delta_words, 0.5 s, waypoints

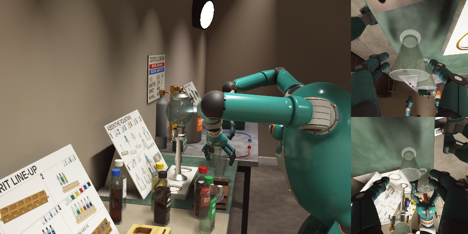R 215 400 1899, -22 87 -44, 90 0 -44, 85, tips 0 -52 145, 12 50 146, -12 51 146. L 201 468 1720, 21 87 45, -90 0 43, 86, tips 0 52 146, 12 -51 147, -12 -51 146. Base. Camera 555, 0 17 99, 100 -3 0

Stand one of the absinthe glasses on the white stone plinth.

R right 0 open 1t500500500i500500500m500500500 L down 3 away 2 tipaway 0 close 12t500490500i500508500m500509500 B500500500
